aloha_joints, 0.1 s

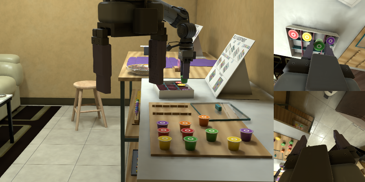R joints 82 25 -107 65 -69 2 131, 578 -213 278, 0 0 -100, 0 -100 0, 94. L joints -43 6 67 81 -64 -43 55, -78 570 93, 0 0 -100, 85 -53 0, 39. Torso joints 679. Base. Camera 1000 -517 389, -78 58 -24, 60 80 1
[-0.749, 0.101, 1.162, 1.412, -1.125, -0.757, 0.955, 0.41, 1.429, 0.429, -1.865, 1.126, -1.197, 0.033, 2.293, 1.00, 0.679, 0.000, 0.000, 0.000]

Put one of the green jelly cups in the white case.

[-0.746, 0.103, 1.153, 1.395, -1.101, -0.753, 0.934, 0.40, 1.429, 0.429, -1.865, 1.126, -1.197, 0.032, 2.294, 1.00, 0.679, 0.000, 0.000, 0.000]
